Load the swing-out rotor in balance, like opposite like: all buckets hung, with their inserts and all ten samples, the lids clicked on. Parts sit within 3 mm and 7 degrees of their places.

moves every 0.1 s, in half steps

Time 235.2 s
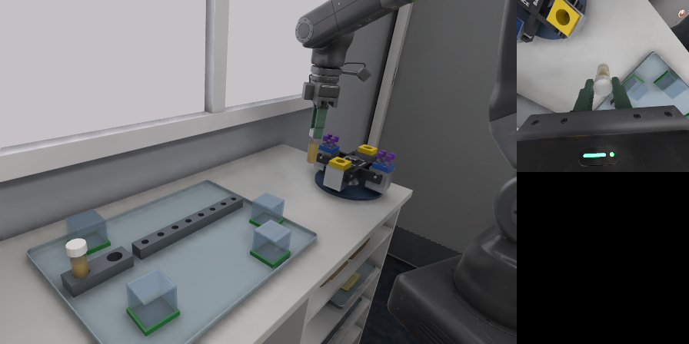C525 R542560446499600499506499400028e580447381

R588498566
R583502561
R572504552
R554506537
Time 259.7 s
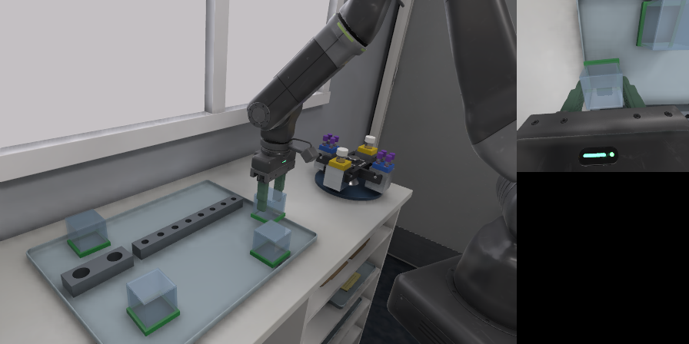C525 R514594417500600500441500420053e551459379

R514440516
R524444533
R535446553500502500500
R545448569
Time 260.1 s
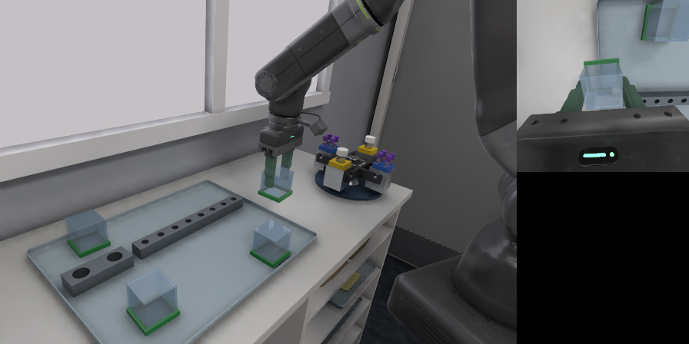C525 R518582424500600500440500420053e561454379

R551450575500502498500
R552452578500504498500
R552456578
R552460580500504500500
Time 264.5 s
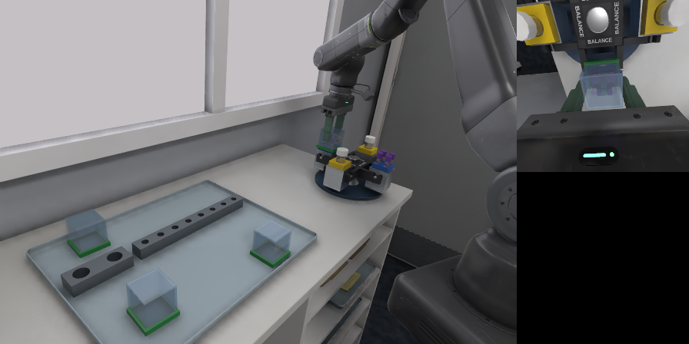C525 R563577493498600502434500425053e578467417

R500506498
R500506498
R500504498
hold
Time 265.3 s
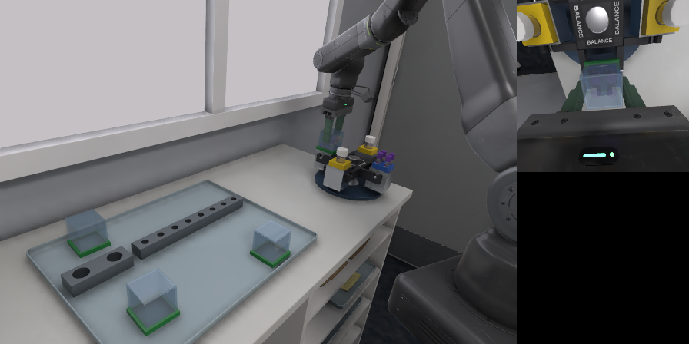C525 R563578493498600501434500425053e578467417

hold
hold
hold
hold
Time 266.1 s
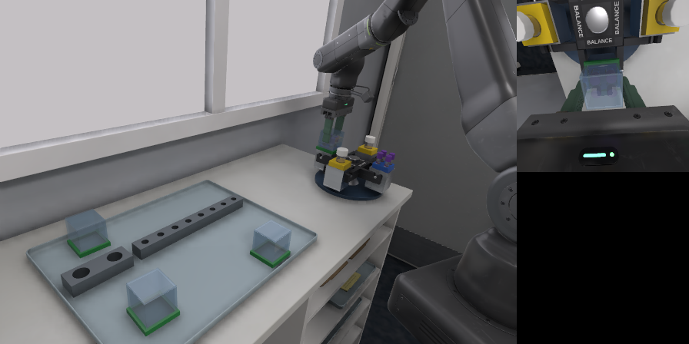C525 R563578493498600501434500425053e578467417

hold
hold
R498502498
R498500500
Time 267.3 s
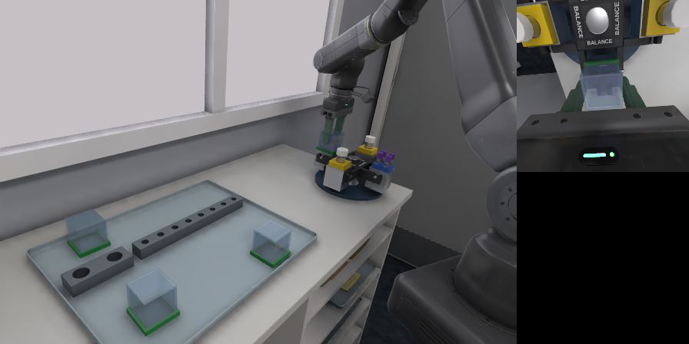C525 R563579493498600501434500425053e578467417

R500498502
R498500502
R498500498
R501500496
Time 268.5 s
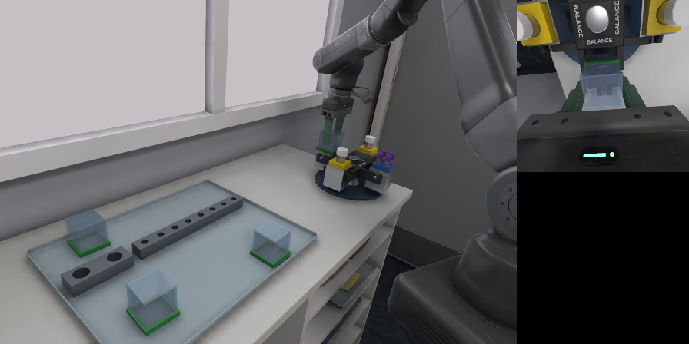C525 R562579493498600502434500425053e578467417

hold
hold
hold
hold
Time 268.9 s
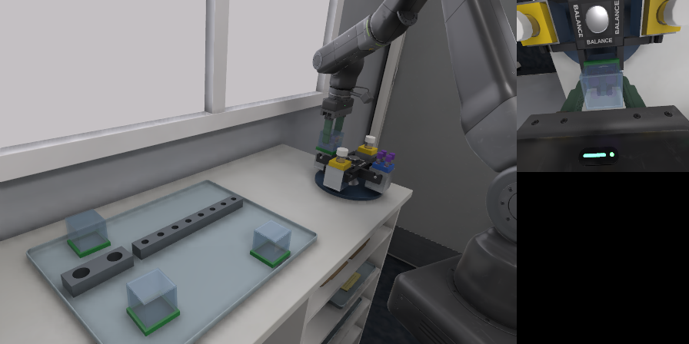C525 R562579493498600502434500425053e578467417

hold
hold
hold
hold
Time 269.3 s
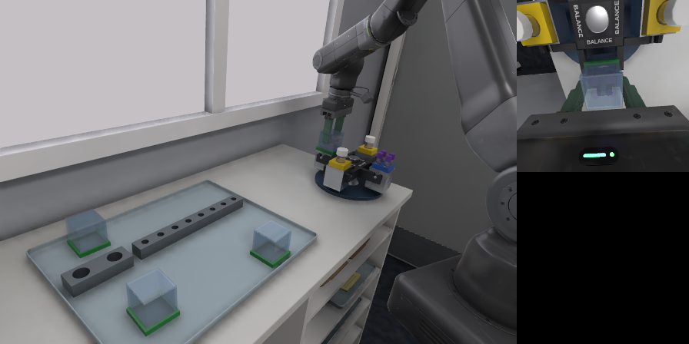C525 R562579493498600502434500425053e578467417

R500502498498500498500
R500506498496500497500
R498512500
R500518498
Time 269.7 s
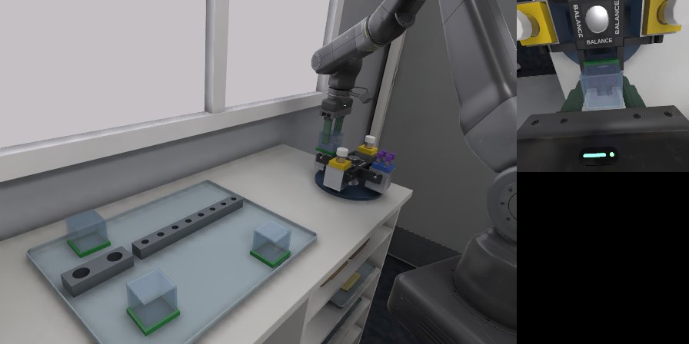C525 R562580493499600500434500425053e577468418

R500526498
R500530498
R500530498498500500500
hold
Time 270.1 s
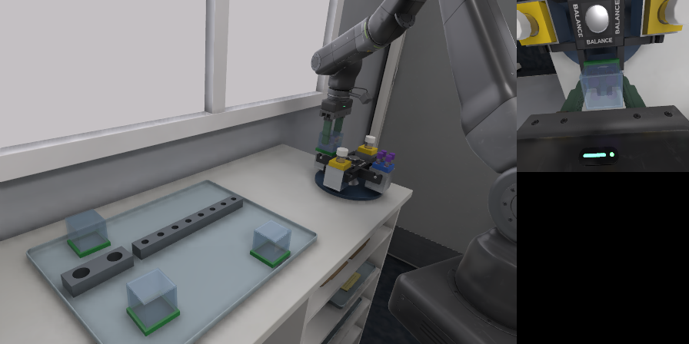C525 R562580493500600501434500425053e577469419

hold
hold
hold
hold
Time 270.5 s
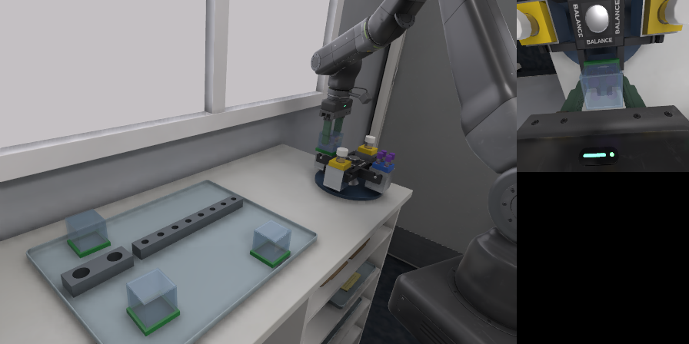C525 R562580493500600501434500425053e577469419

hold
hold
hold
hold
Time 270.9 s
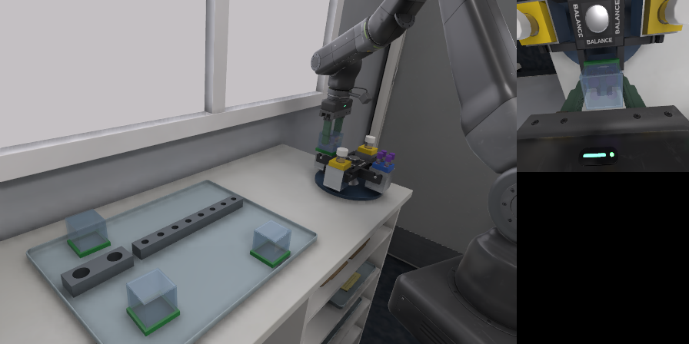C525 R562580493500600501434500425053e577469419

hold
hold
hold
R500520498
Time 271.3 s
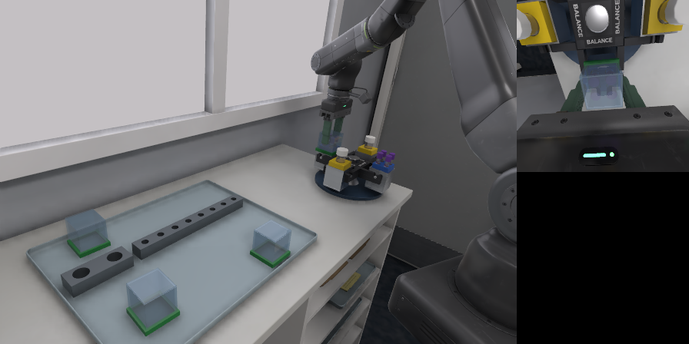C525 R562580493500600501434500425053e577469419

R500508498
R502498498
R502492498
R502490498
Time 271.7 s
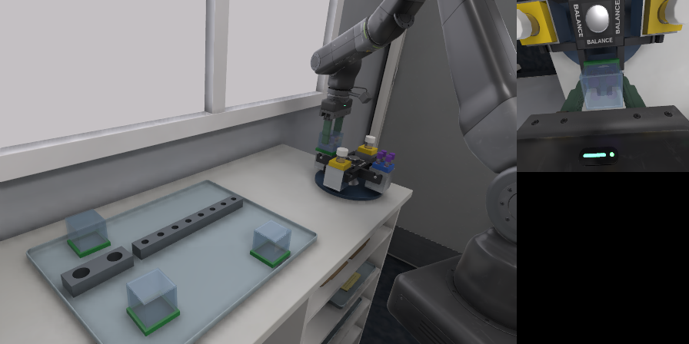C525 R562580494500600500434500425053e577469418

hold
hold
hold
hold
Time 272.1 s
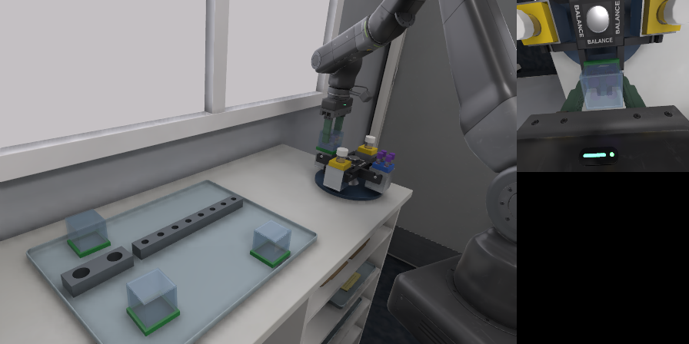C525 R562579494500600500434500425053e578468418

hold
hold
hold
R500500498
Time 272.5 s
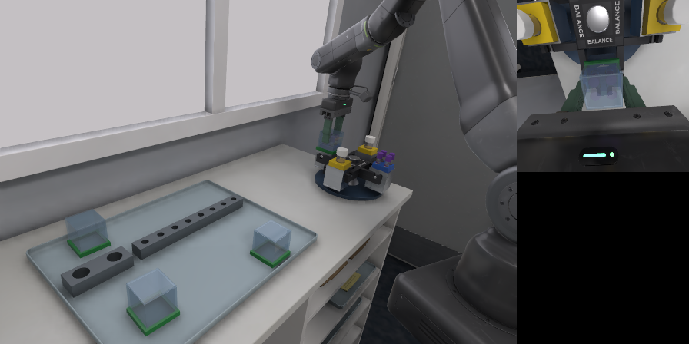C525 R562579494500600500434500425053e578468418

R500502498498498498500
R500502498498496498500
R500502498
R501500496500496500500
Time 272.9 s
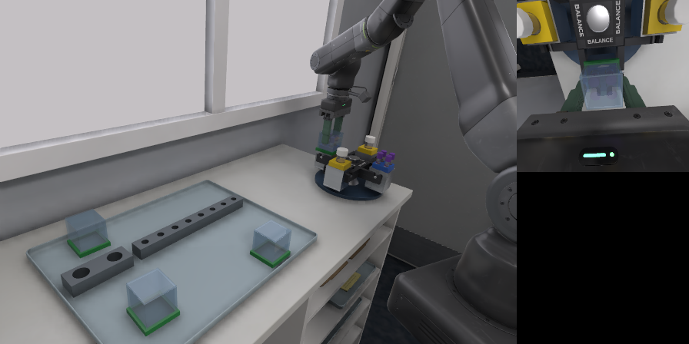C525 R562580494501600499434500425053e577469419

hold
hold
hold
hold
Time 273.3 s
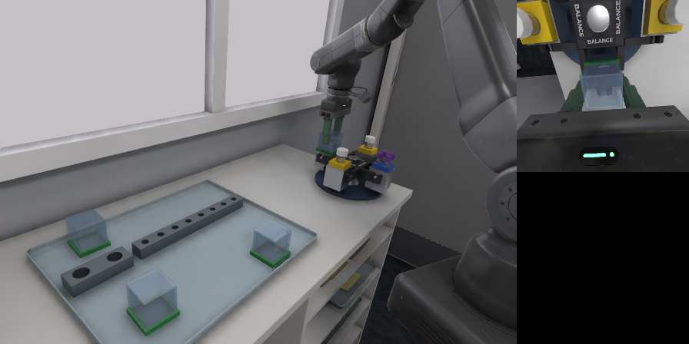C525 R562580494500600499434500425053e577469418

hold
R500500498500496500513
hold
hold
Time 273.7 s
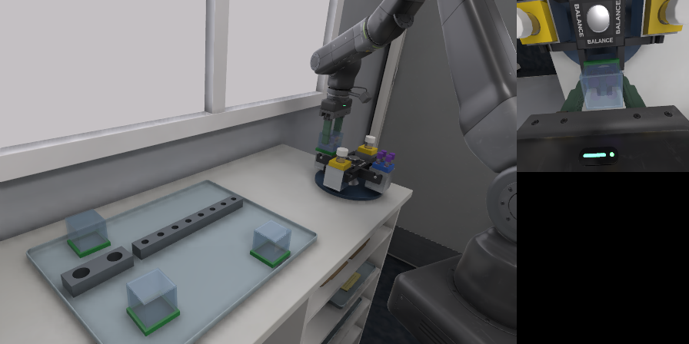C525 R562580494500600500434500425053e577469419

hold
hold
hold
R502498498
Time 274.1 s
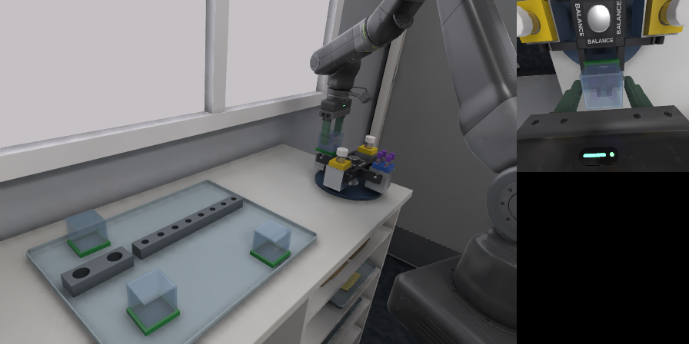C525 R562580494500600499436500424066e577469419

hold
hold
R500498498
R500494498
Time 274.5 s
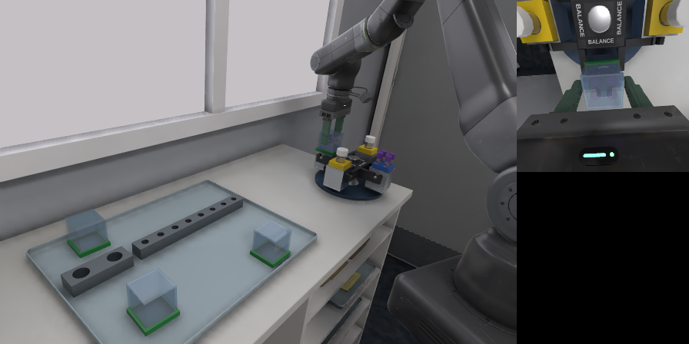C525 R562580494500600499436500423066e577469419

R500482498
R500466498
R501450496
R497442490
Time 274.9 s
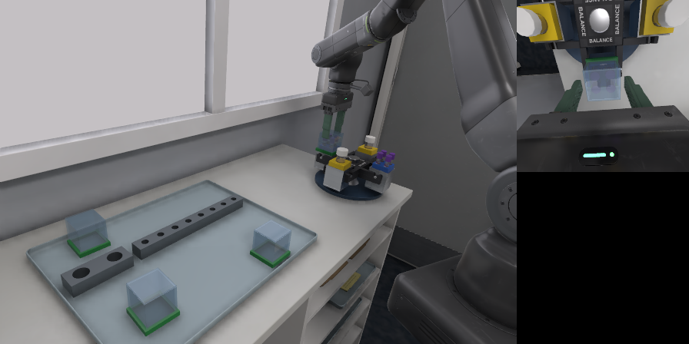C525 R562573493500600499436500423066e578466416

R486454468
R475474444
R464488419
R458496404
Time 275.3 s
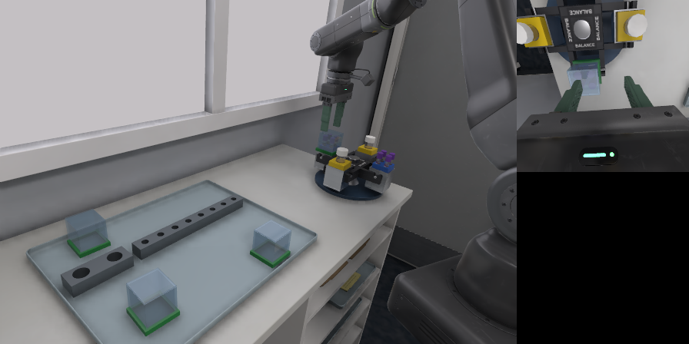C525 R557567483500600500436500423066e578459406

R457502397
R457508397
R455512397
R455512399
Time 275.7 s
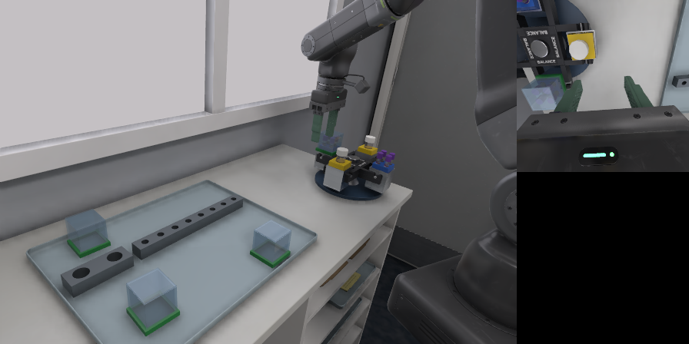C525 R547568460501600500436500424066e576453393

R455512399500502500500
R457516397
R457516397
R457516399
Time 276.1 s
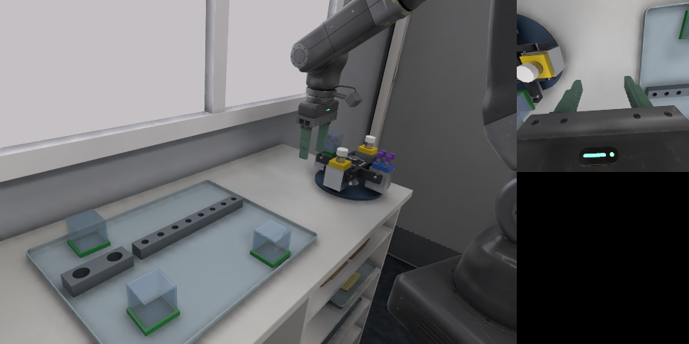C525 R537572439501600500435501424066e573450382

R457518399
R457520399500500502500
R459520400
R459522400
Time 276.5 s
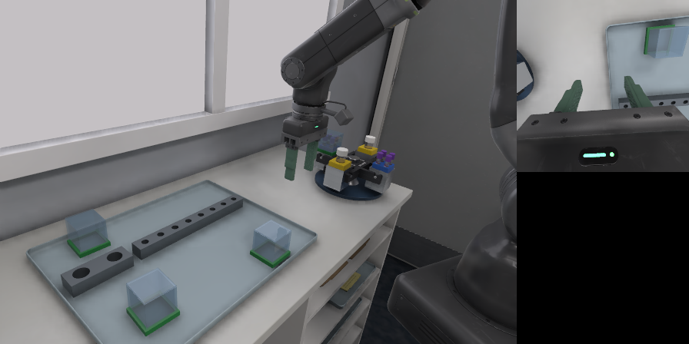C525 R528576417501600501435501424066e570448372

R457524401
R456524403
R461524410
R468522421
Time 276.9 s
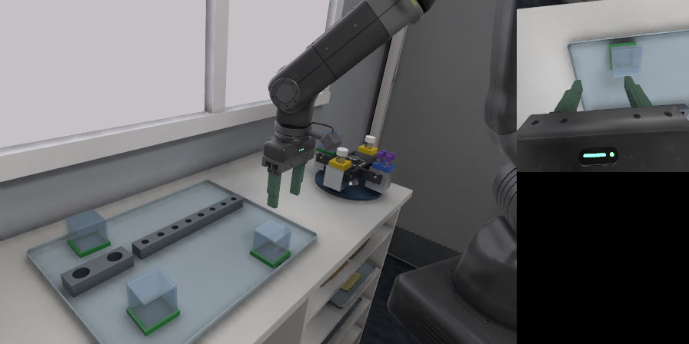C525 R518582396501600501435501424066e564449364

R475518442
R485514464
R494506483
hold
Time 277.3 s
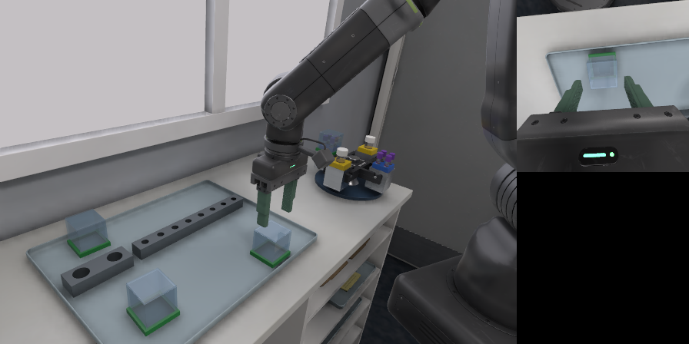C525 R514585387501600500435501424066e560450360

hold
hold
R500500500
hold
R502508500
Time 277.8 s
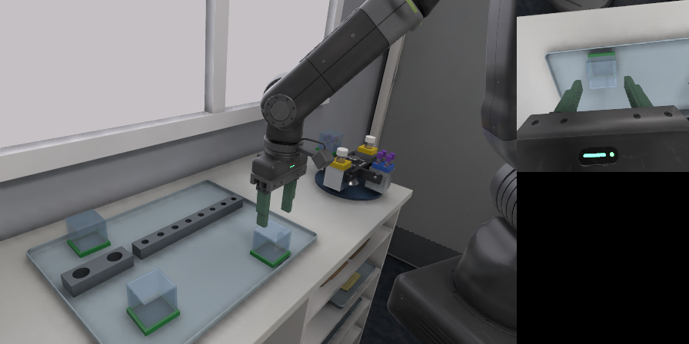C525 R514585387500600500435500424066e560450360

R504520503
R504538503
R502552502
R502550500
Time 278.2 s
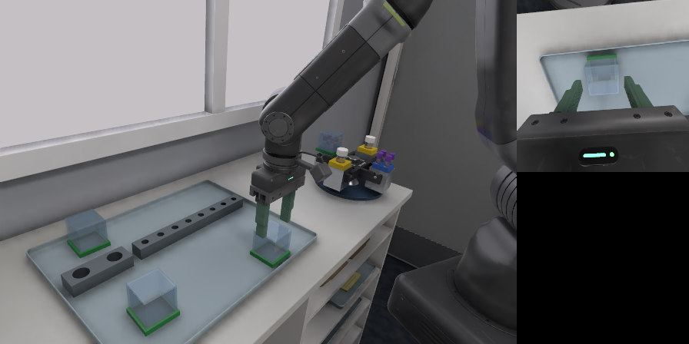C525 R514593387500600500435500424066e554454362

R502540500
R502526498
R504516501
R502508500
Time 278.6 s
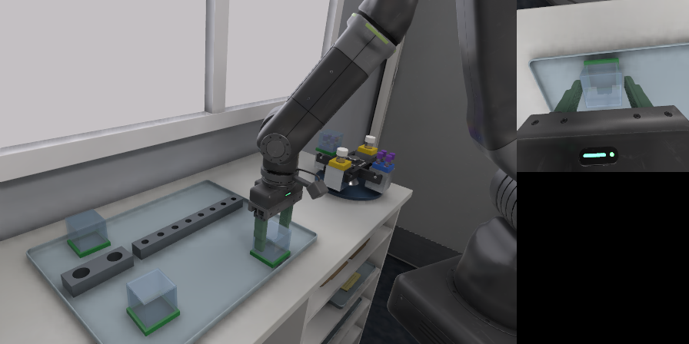C525 R514599387500600500435500424066e548458363

hold
hold
R502498500500500500460
R502500500500500500460
R502500500500500500460
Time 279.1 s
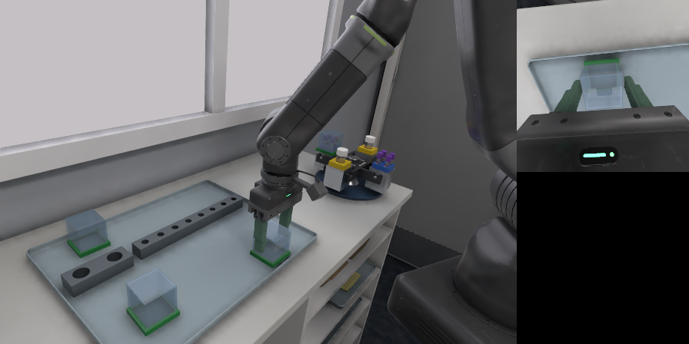C525 R514600387500600500435500424065e547458363

R502498498500500500460
R502498498500500500490
R502498500500500500490
R502500500500500500490
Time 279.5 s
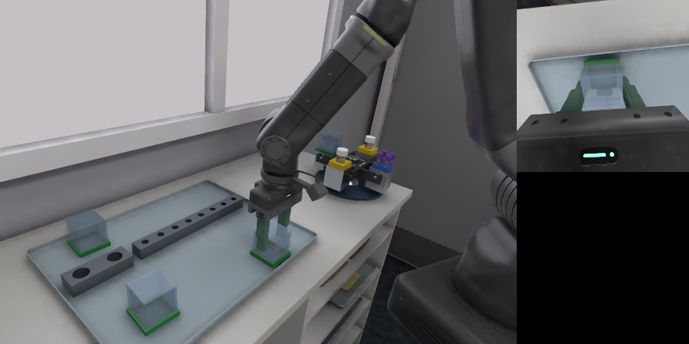C525 R514600387501600500435500424053e547458363

hold
R502498500
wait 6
R504498501
R504498503
hold
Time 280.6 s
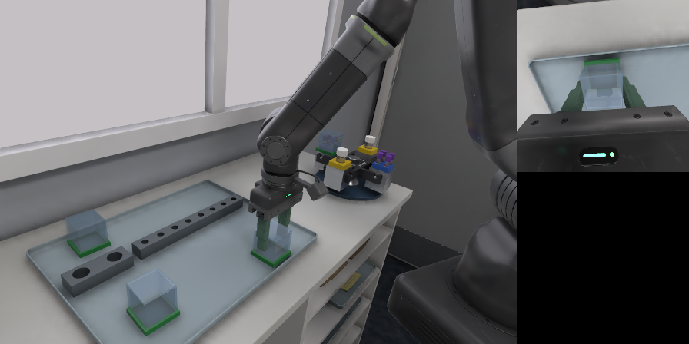C525 R514600388501600500435500424053e548458364

hold
R502496500
R502484498
R502468500
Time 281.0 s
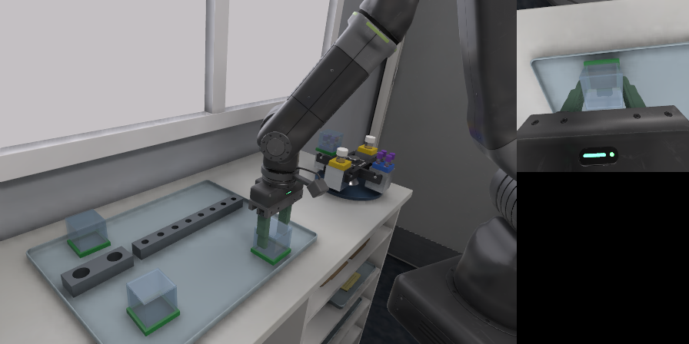C525 R514598388501600500435500424053e549457363

R504452501
R507442505500496500500
R524442519500484500500
R541448538500472500500
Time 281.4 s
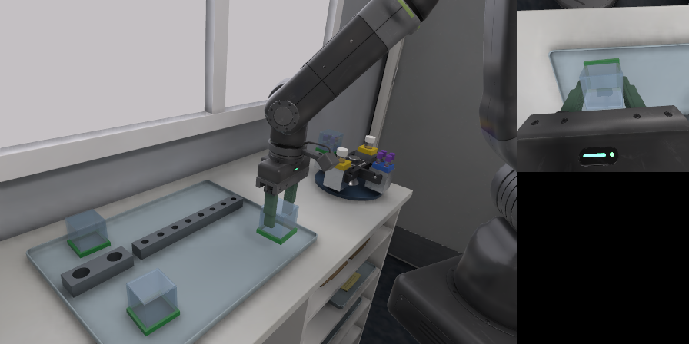C525 R518586390500600500441500419053e559451362

R557450554500464500500
R568452564500462500500
R574454568500462500500
R575458571500462500500
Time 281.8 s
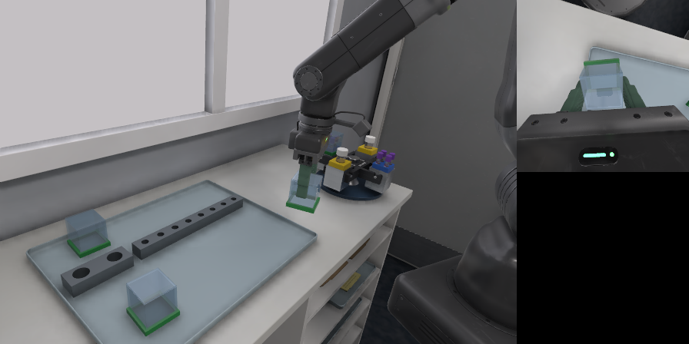C525 R532576404500600499466499406053e574446365

R575460571502460498500
R575462572502460498500
R575464572502462498500
R577468573500462498500
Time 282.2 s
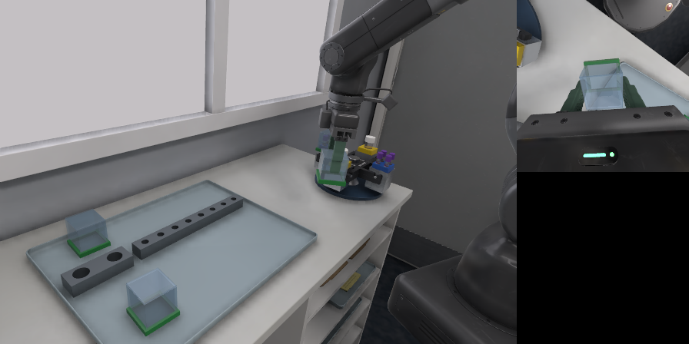C525 R548568420500600500495500400053e585443367

R577468573500462498500
R577470573502462500500
R577472573502460500500
R577472575502460498500
